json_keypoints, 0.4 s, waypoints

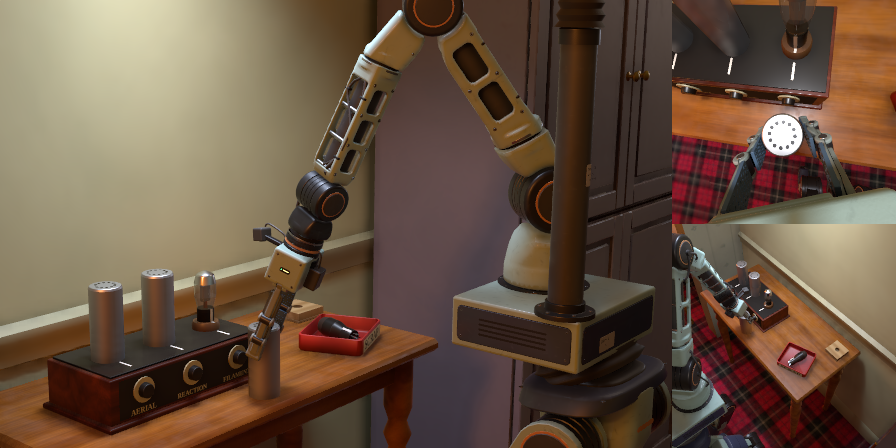R 415 263 96, 35 14 -93, 37 -93 0, 53. Base. Camera -781 1515 666, 62 -75 -21, -77 -64 1
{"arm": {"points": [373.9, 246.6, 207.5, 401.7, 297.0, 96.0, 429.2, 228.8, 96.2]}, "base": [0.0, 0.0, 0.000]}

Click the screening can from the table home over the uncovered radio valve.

{"arm": {"points": [379.0, 246.3, 351.7, 408.8, 291.7, 240.2, 432.3, 233.3, 240.4]}}
